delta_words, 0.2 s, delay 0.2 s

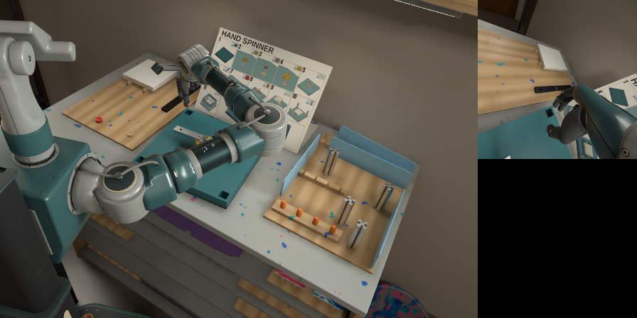R -111 735 1052, 2 100 0, -26 0 97, 36, tips 15 21 124, 23 72 125, 6 72 125, -10 40 66, -22 39 60. Base. Camera 1708, 6 68 73, 100 -9 0

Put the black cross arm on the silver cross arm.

R left 30 down 26 away 89 ccw 29 tipleft 1 open 1t500500500i500500500m500500500r500500499l500500500 B500500500
